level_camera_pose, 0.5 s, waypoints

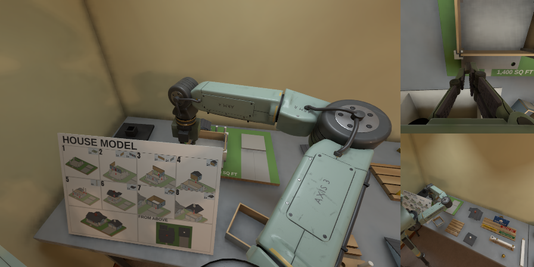R -45 479 427, -1 100 0, 98 1 -17, 9. Base. Camera 1318, 0 67 74, 100 0 0
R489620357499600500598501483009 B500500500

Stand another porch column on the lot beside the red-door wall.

R489621357499600500598501483019
